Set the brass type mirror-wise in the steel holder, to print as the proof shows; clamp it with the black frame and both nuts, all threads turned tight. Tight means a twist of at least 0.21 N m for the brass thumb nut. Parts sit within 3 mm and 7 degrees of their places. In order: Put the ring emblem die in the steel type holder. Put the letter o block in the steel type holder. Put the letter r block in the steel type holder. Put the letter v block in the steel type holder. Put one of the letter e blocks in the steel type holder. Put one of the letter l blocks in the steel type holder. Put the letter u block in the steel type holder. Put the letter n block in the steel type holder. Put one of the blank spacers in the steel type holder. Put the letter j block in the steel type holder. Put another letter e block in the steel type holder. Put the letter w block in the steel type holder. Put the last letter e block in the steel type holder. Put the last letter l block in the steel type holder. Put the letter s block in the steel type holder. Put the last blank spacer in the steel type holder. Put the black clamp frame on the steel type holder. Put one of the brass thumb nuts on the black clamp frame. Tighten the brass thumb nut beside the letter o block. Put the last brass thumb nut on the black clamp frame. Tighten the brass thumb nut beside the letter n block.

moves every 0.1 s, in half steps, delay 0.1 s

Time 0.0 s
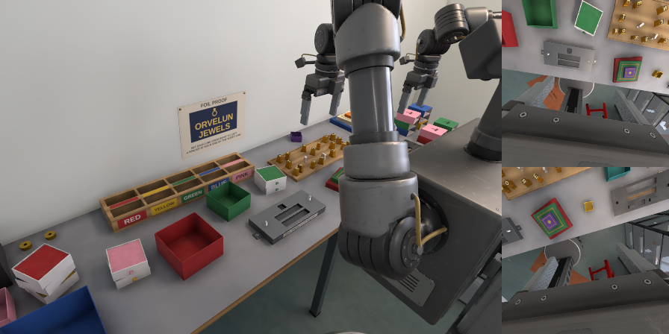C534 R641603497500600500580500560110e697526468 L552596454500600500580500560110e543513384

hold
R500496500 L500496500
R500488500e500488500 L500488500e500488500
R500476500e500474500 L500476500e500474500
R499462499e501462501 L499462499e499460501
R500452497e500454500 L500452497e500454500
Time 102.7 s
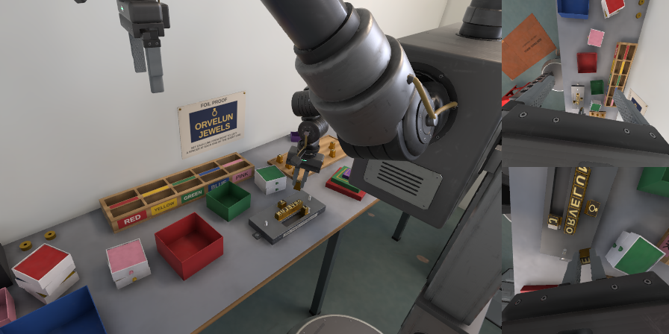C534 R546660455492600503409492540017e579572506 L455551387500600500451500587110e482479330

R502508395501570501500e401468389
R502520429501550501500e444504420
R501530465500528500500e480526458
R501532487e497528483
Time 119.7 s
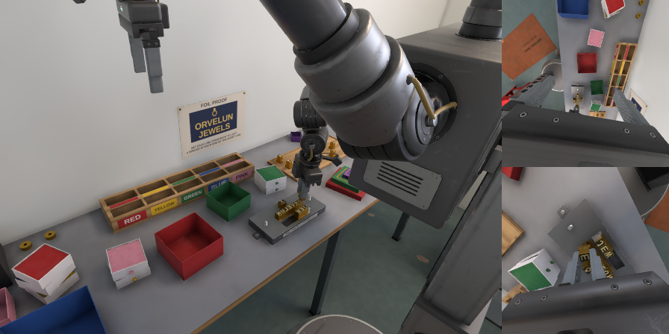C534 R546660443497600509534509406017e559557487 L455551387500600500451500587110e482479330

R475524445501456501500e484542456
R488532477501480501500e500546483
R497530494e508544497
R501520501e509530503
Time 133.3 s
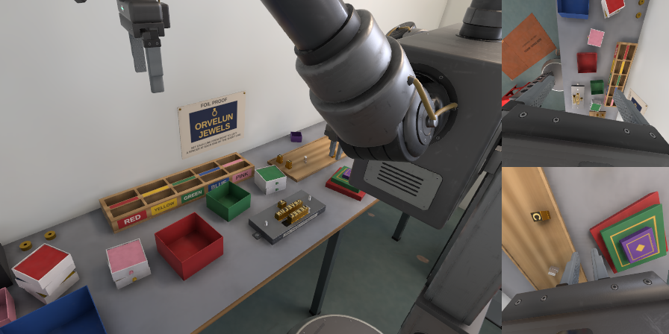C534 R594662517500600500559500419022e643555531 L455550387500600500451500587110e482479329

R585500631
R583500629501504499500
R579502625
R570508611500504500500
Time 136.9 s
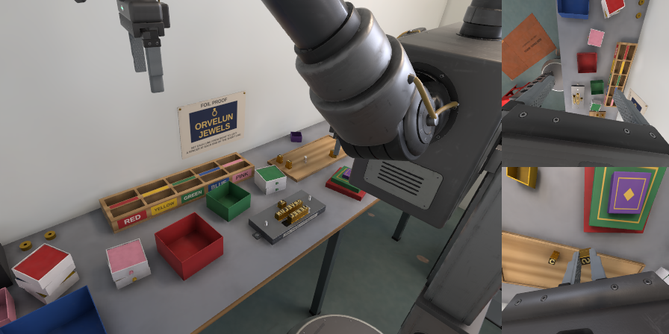C534 R588660509498600497451497413017e638560531 L455550387500600500451500587110e482479329

R418500372496584501500e385534485
R417498371497586503500e373534476
R417498373497586503500
R417498373497584503500
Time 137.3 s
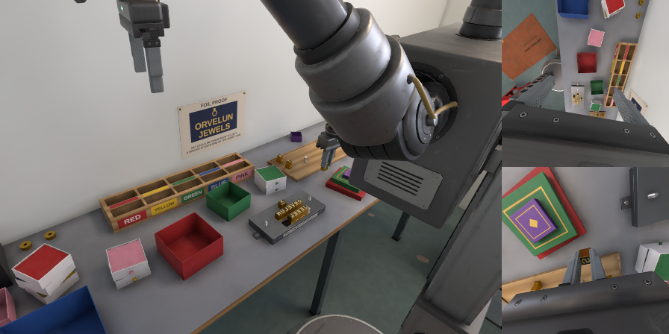C534 R575660487495600497416495446017e621565528 L455551387500600500451500587110e482479329

R417498373499584501500e342516435
R417500373500584503500e332500417
R417498376500584503500e334482401
R420500376500584503500e343476385
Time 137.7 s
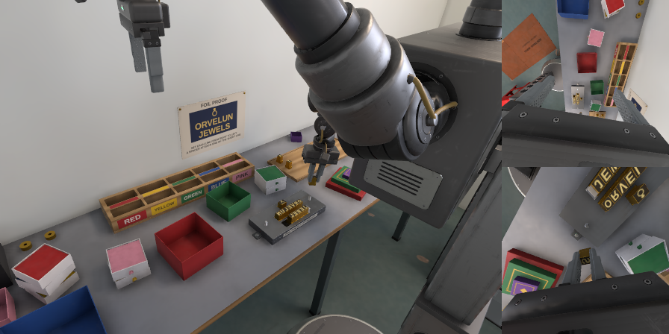C534 R557660460492600500400492505017e584568511 L455551387500600500451500587110e482479329

R420498376500584503500e359480373
R423498376500584503500e376484361
R427498383500578503500e398486364
R434500396501570504500e423494376
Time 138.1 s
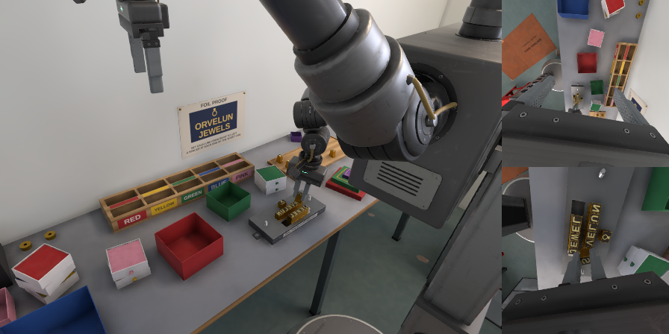C534 R542660437492600505417491556017e559564486 L455551387500600500451500587110e482479330

R451512424501552501500
R471524455500532500500
R487532482499516501500
R497530494
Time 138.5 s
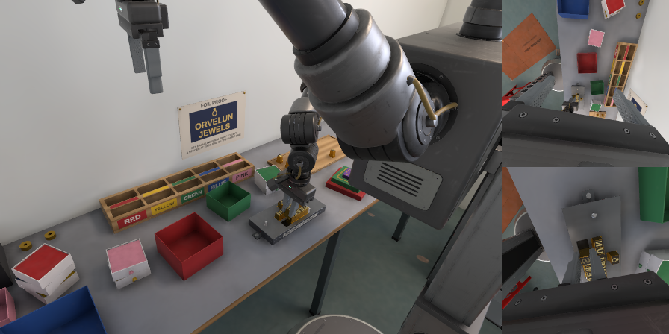C534 R535663426494600508434490574017e553567473 L455551386500600500451500587110e482479329

R500518500
hold
hold
hold
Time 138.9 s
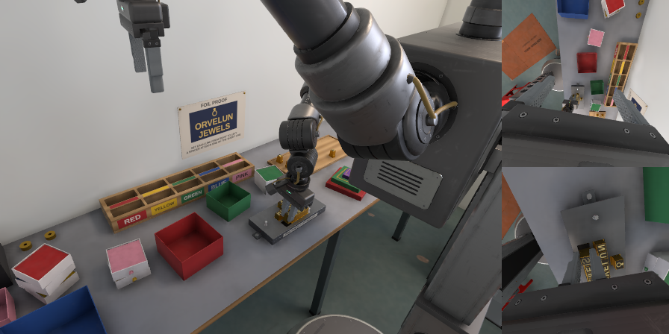C534 R534666425493599507435490575017e554570472 L455551387500600500451500587110e482479329

hold
hold
R501504501
R503510500
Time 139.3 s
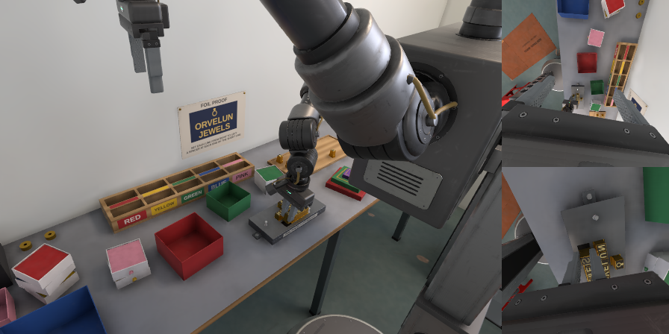C534 R534666425493599507435490575017e554570472 L455551387500600500451500587110e482479329

R503512497
R503508497
R500510500496500496500
R500514503490500490500
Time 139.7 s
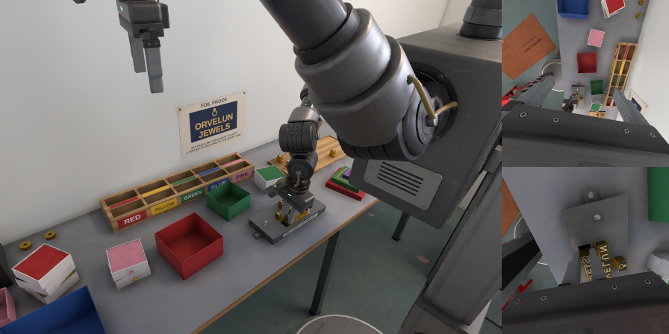C534 R535668425493599508435490575017e554572472 L455551387500600500451500587110e482479329

R501516504487500487500
R501512504489500492500
hold
R501502501
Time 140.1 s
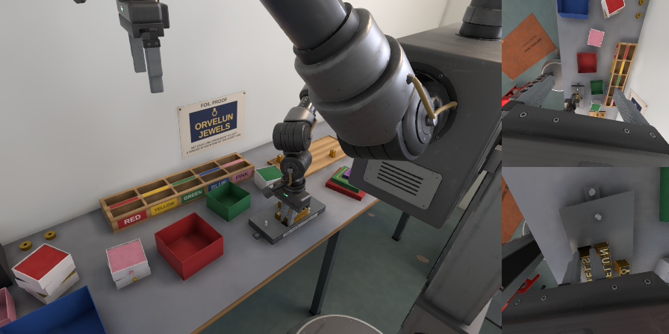C534 R535671426500600500435500576017e556574475 L455551387500600500451500587110e482479329

hold
hold
hold
R501500501500500500510
R501500501500500500505
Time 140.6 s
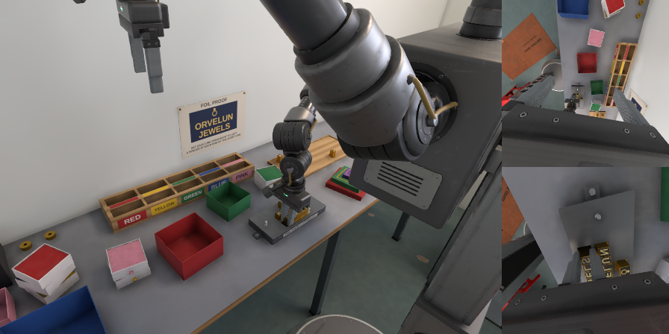C534 R535671426500600500435500576017e556574475 L455551387500600500451500587110e482479329

hold
hold
hold
hold
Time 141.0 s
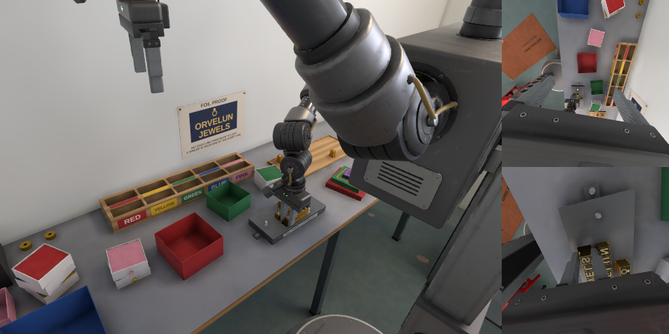C534 R535671426500600500435500576022e556574475 L455551387500600500451500587110e482479329

R500492500
R500478500
R503462508500502500500
R507454527500506500500
R517460556500512500500
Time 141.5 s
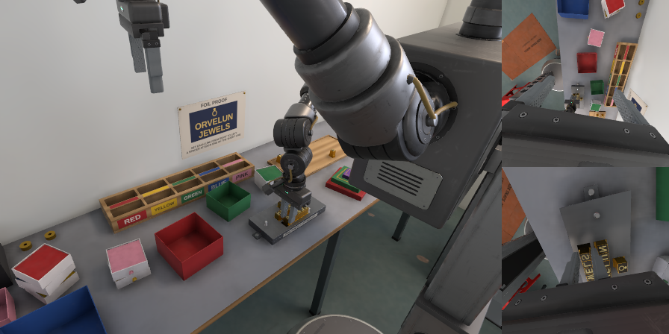C534 R535668426500600500435500576022e556572477 L455551387500600500451500587110e482479329

R528478592500518500500e540474579
R535494618500524500500e560480598
R539500637499526499500e576482605
R541500641499528499500
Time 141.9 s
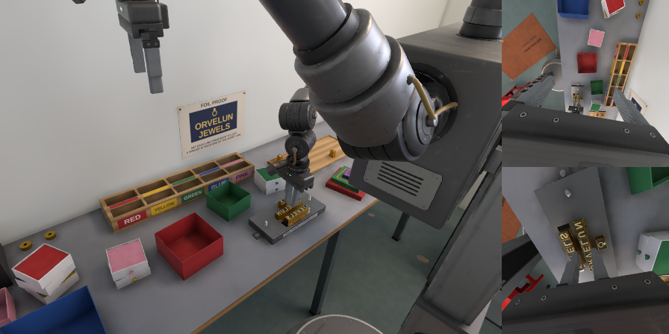C534 R539662442499600500444499583022e563566491 L455551386500600500451500587110e482479329

R544500644500528500500
R544500641500530500500
R544500644500530500500
R542500642501528499500e597480567
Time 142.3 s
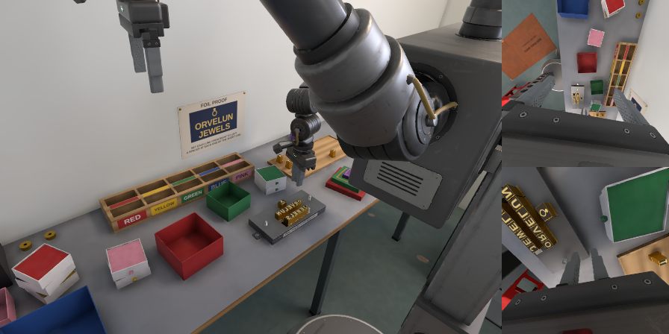C534 R548663473500600500463500593022e586563514 L455551387500600500451500587110e482479329

R541500644501528499500e591478556
R539500642500528500500e588478547
R541500641500530500500
R539502634501528501500
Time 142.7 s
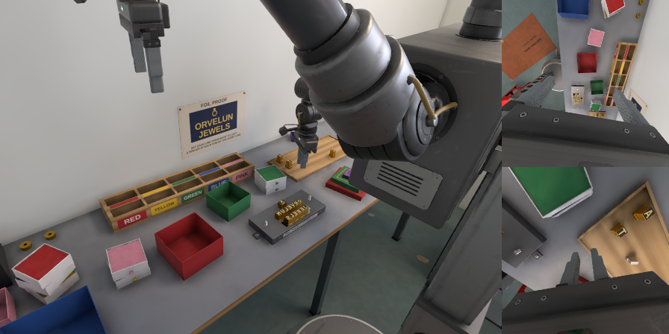C534 R556663500500600499481501598022e604559524 L455551387500600500451500587110e482479329

R534508617501524501500
R528514589500518500500
R516516555501510499500
R506512525
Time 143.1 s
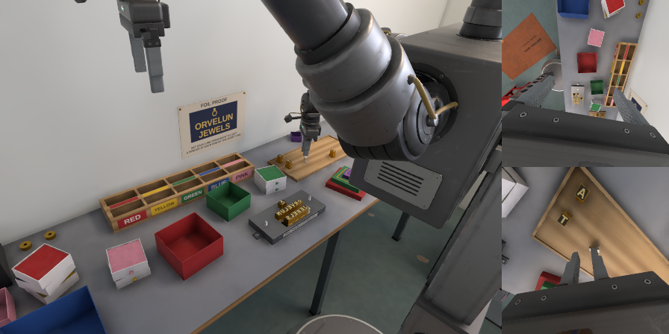C534 R562664520500600499495501600022e612560527 L455550387500600500451500587110e482479329

hold
R500500500500500500500
R501500499
hold
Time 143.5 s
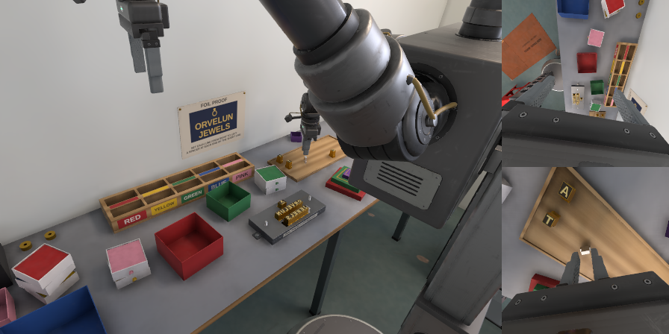C534 R562666523500600500497500600022e612561527 L455551387500600500451500587110e482479329

hold
hold
hold
R499514499500502500500
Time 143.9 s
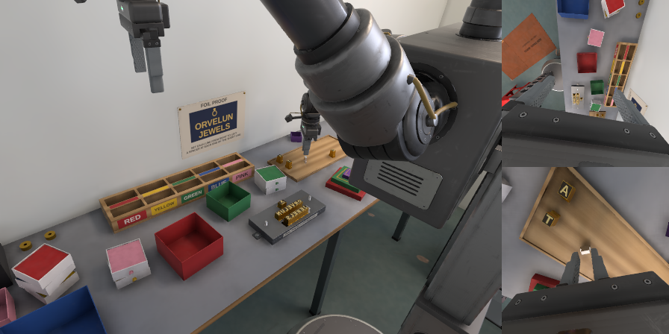C534 R563666523500600500497500600022e612561527 L455551387500600500451500587110e482479329

R499530499500504500500
R500540500500504500500
R500538500
R500524500
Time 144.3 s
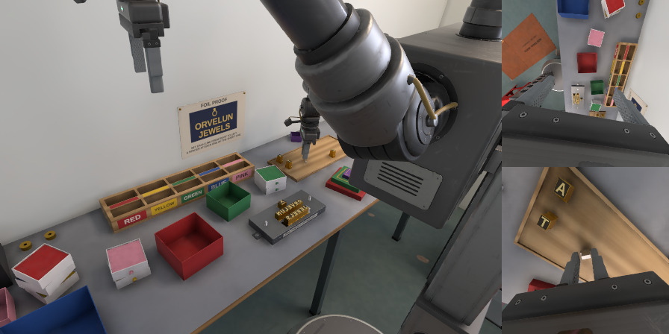C534 R562672523500600500499500600022e611565525 L455551387500600500451500587110e482479329

R500510500501500501478
hold
R501500499500500500500
Re497494500
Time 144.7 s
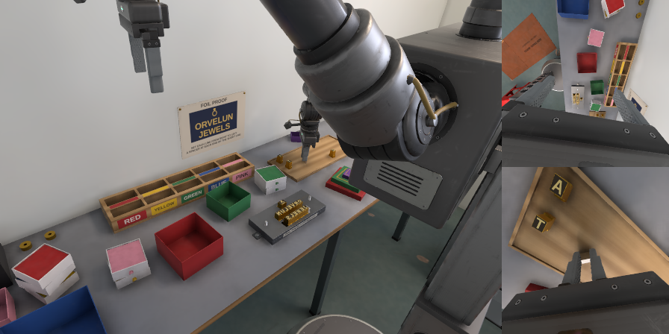C534 R562673523500600500499500600017e611566525 L455551387500600500451500587110e482479329

R500496500
R499482501
R499464499
R497442492500498500500
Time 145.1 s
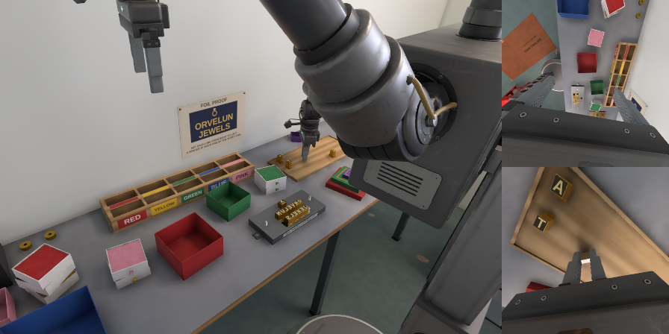C534 R562670523500600500499500600017e611564526 L455551387500600500451500587110e482479329

R494432477500496500500
R483446446503490500500e486466500
R472474411503482500500e460486489
R462494379503476500500e433502477
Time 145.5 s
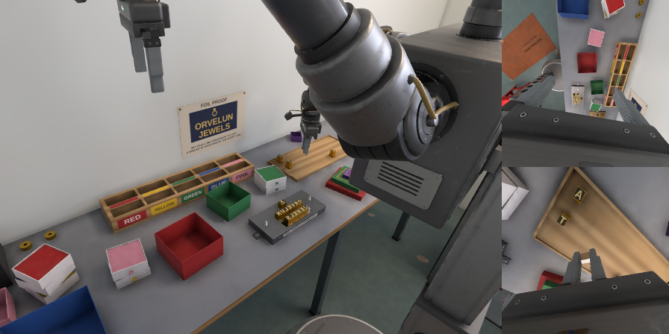C534 R560661516500600501494499600017e611558527 L455550387500600500451500587110e482479329

R456500362503472500500e416512465
R453500353503470500500e402512454
R453500350504470501500
R453500350504470501500
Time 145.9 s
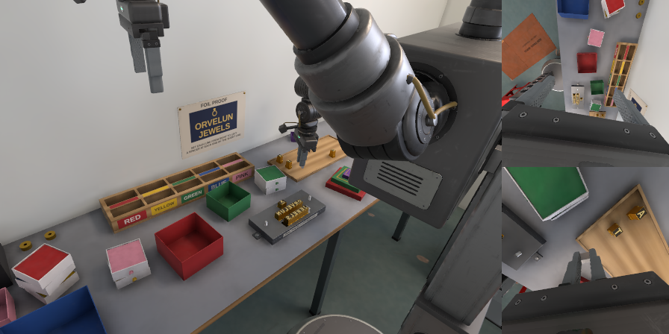C534 R551661487499600504474496596017e592560518 L455551387500600500451500587110e482479329

R453500350504470501500
R453500350503470500500e387514406
R453500350504470501500e390514392
R453498353503470503500e400512385
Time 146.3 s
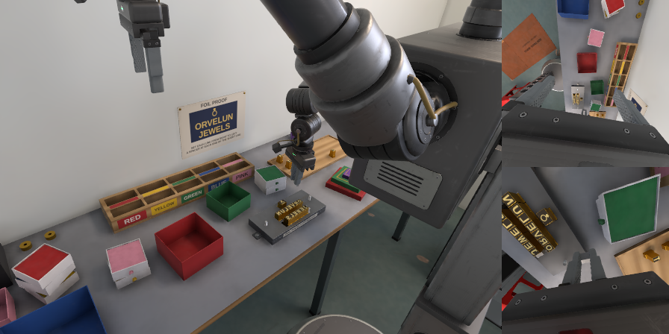C534 R544661462498600506458494590017e576563506 L455551387500600500451500587110e482479329

R453500350503470503500e408514376
R456500359503472503500e420510373
R462502373503476503500
R471510404503482503500
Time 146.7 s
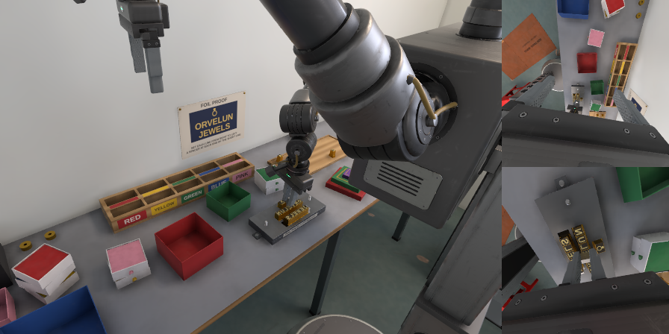C534 R534661431494600508440490579017e555565477 L455551386500600500451500587110e482479330

R481522439501488501500
R490532473
R497532492
R500520500
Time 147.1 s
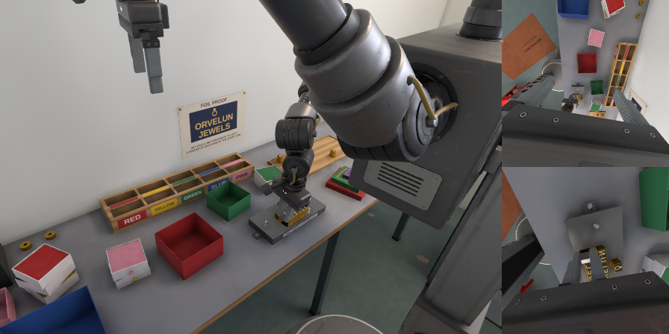C534 R531666423494599508436490576017e552570468 L455551387500600500451500587110e482479329

hold
hold
hold
hold
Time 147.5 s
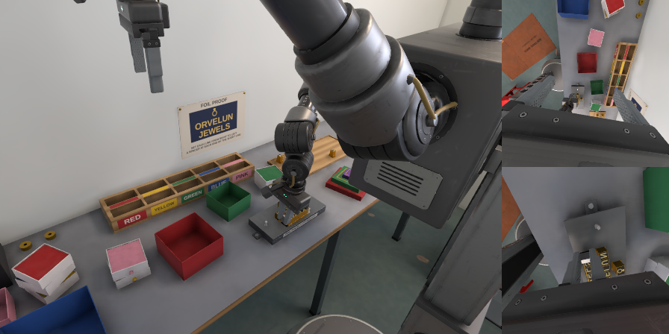C534 R531667423493599508436490576017e552571468 L455551387500600500451500587110e482479329

R501500501
hold
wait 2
R501504501
R503508506
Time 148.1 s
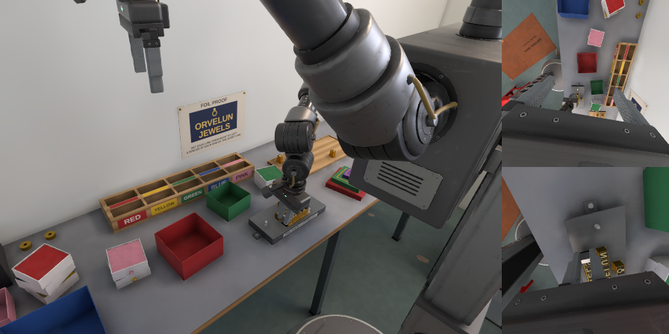C534 R532667423493599508436490576017e552571468 L455551387500600500451500587110e482479329

R503510506
hold
R501506499
R503506497
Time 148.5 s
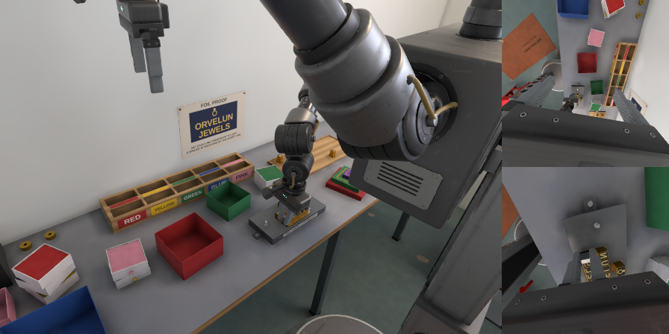C534 R532668424493599508436490576017e553572469 L455551387500600500451500587110e482479329

R501510499494500494500
R500512500489500492500
R497514503487500490500
R499514504489500492500
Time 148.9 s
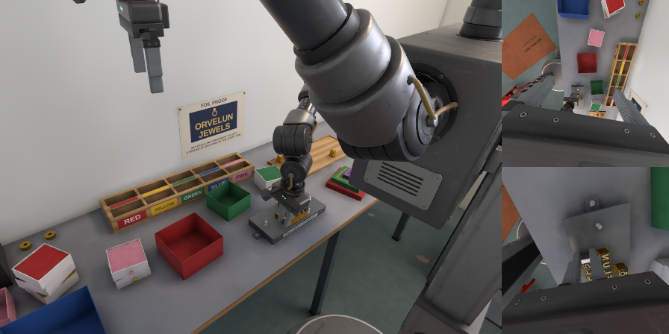C534 R532671423497600504435495576017e554574471 L455551386500600500451500587110e482479329

hold
hold
hold
R500500500500500500510
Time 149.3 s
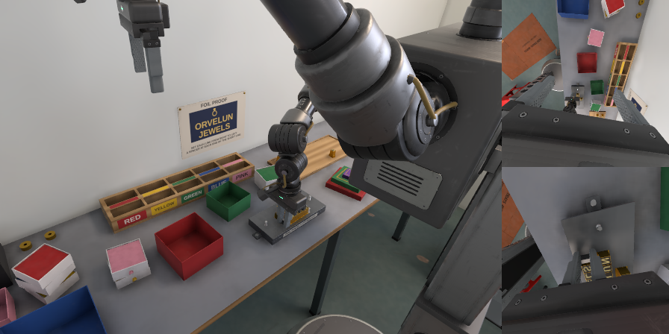C534 R532672423500600500435500576017e555574472 L455550387500600500451500587110e482479329

R500500500500498500506
hold
hold
R500492500
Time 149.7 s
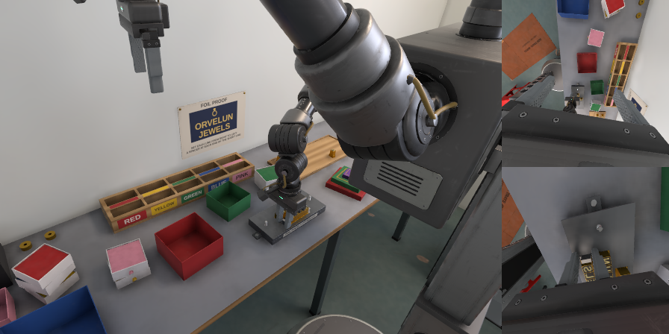C534 R532672424500600500435500576023e555574472 L455551387500600500451500587110e482479329

R500478500
R504456504
R511434508e496452521
R531436525e506452540
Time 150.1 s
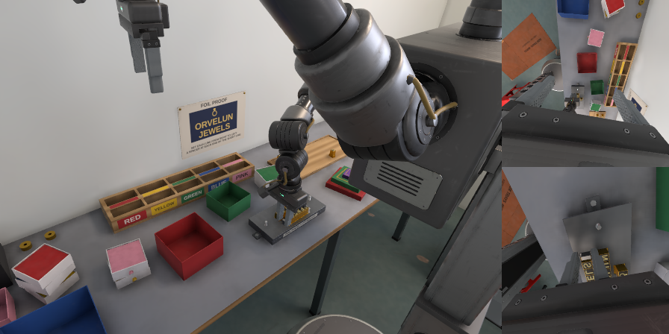C534 R532666424500600500435500576023e555569474 L455551387500600500451500587110e482479329

R558458546e523466562
R587484569
R607498583
R617500592
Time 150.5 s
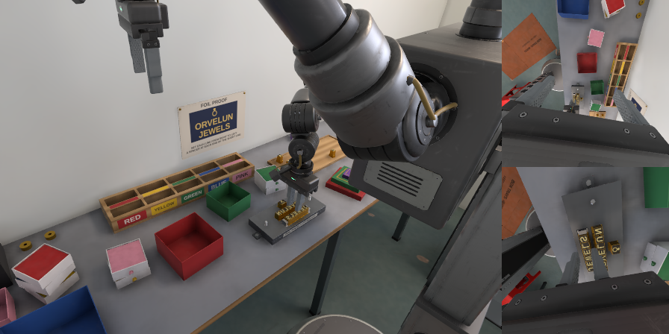C534 R544659433500600500435500576023e562565489 L455551386500600500451500587110e482479329

R621500594
R621500594e593496597
R621502594
R620500592
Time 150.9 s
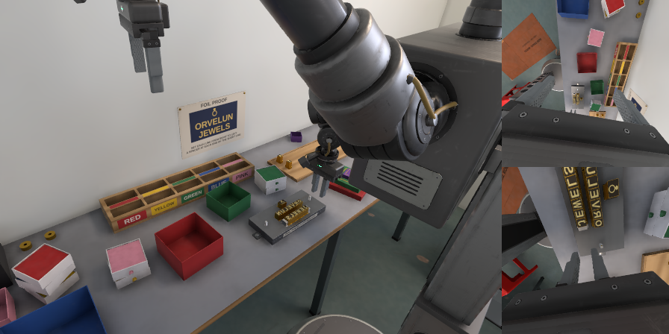C534 R564659449500600500435500576023e575566504 L455551387500600500451500587110e482479329

R621500594
R621500594
R621502594e680492573
R622500592e700482559
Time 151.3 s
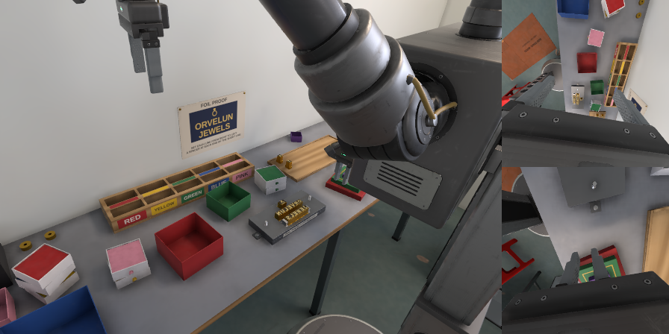C534 R590659470500600500435500576023e610565525 L455551387500600500451500587110e482479329

R621500594e717476539
R620500592e726472515
R621500594
R621500594e729476461
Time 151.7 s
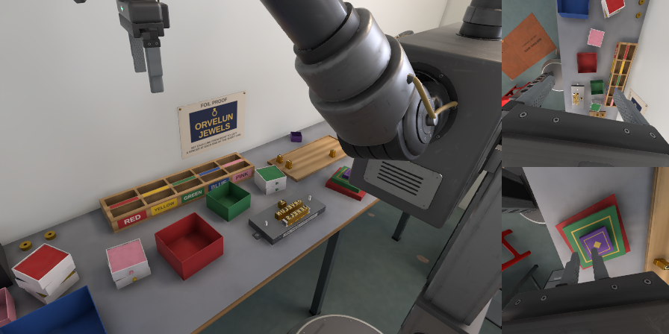C534 R613659488500600500435500576023e653560530 L455551387500600500451500587110e482479329

R621500594
R624500594
R618498594
R618498594
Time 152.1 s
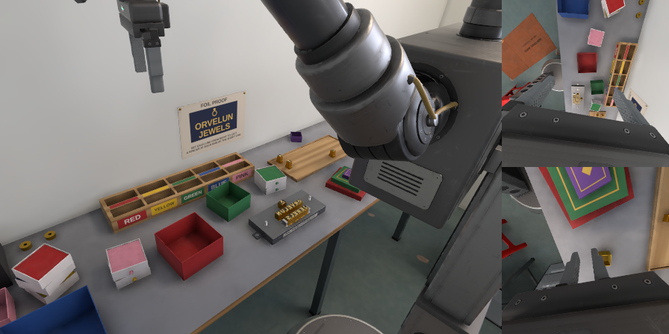C534 R636659506500600499435500576023e689555517 L455550387500600500451500587110e482479329

R620500595
R620500592
R620500592
R620500592501498499500
